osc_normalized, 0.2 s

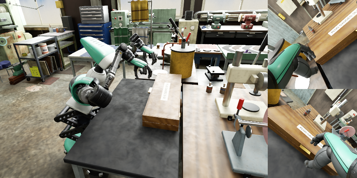R 508 -129 160, 13 -2 -99, 99 2 13, 60, tips 15 9 125, 23 84 126, 6 85 125, -10 40 66, -21 39 60. L 533 121 163, 13 -2 -99, -97 22 -13, 28, tips 15 -25 124, 24 -68 126, 6 -68 125, -10 -40 66, -21 -39 59. Base. Camera 624 -1121 606, -16 87 -47, 99 16 -3

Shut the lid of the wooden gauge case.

done
